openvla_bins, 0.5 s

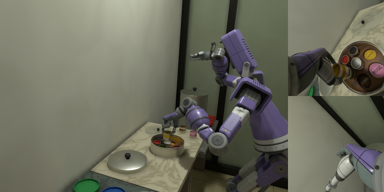R 361 -306 1857, -98 10 19, 17 -14 97, 96, tips 15 -12 123, 21 106 124, 4 106 125, -13 107 122. L 143 221 1468, -22 98 0, 81 18 -55, 28, tips 15 -17 124, 15 -76 125, 6 -44 63, -10 -42 56. Base. Camera 744, 3 -96 -27

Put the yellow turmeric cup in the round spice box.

128 128 128 128 128 128 255 128 128 128 128 128 128 128 128 128 128 128 128 156 125 201 128 111 122 35 128 128 128 128 128 128 128 128 128 128 128 128 128 128 128
